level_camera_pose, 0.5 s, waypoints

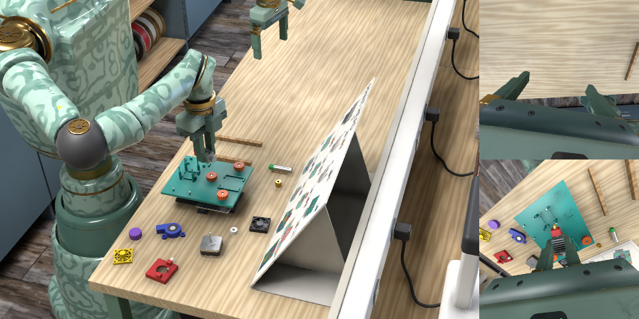R -134 926 1224, 0 100 0, 64 0 77, 21. L 26 904 1659, 1 100 0, -60 0 -80, 110. Base. Camera 1055, -4 61 79, 100 6 0
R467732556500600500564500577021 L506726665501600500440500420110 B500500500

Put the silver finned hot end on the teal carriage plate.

R456738559500600500535500594014
